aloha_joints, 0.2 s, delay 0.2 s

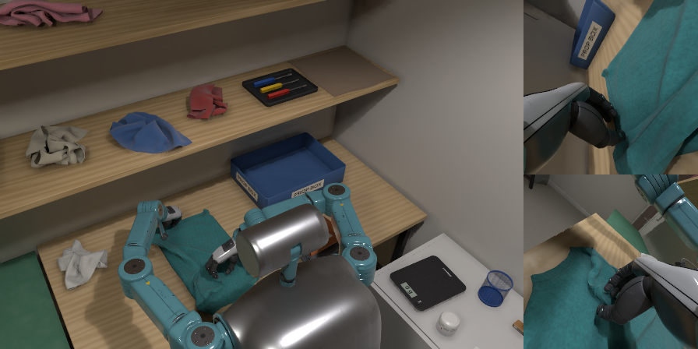R joints 96 34 -93 116 81 -43 3, 432 15 32, 0 12 -99, 18 98 12, 27, tips 15 26 124, 21 68 125, 4 68 125. L joints 98 16 -91 51 99 -47 -49, 719 81 28, 32 12 -94, -30 95 2, 27, tips 16 -26 125, 21 -68 125, 4 -68 125. Torso joints 209. Base. Camera -444 472 1311, 63 -43 -65, -53 -84 4
[1.707, 0.281, -1.580, 0.890, 1.720, -0.812, -0.860, 0.28, 0.016, -0.026, 0.125, 0.021, -0.068, 0.125, 0.004, -0.068, 0.125, 1.672, 0.589, -1.618, 2.019, 1.409, -0.749, 0.060, 0.28, 0.015, 0.026, 0.124, 0.021, 0.068, 0.125, 0.004, 0.068, 0.125, 0.209, 0.000, 0.000, 0.000]

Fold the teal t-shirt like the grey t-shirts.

[1.666, 0.262, -1.516, 0.855, 1.772, -0.787, -0.924, 0.28, 0.016, -0.026, 0.125, 0.021, -0.068, 0.125, 0.004, -0.068, 0.125, 1.734, 0.594, -1.653, 2.029, 1.440, -0.808, 0.065, 0.28, 0.015, 0.026, 0.124, 0.021, 0.068, 0.125, 0.004, 0.068, 0.125, 0.208, 0.000, 0.000, 0.000]
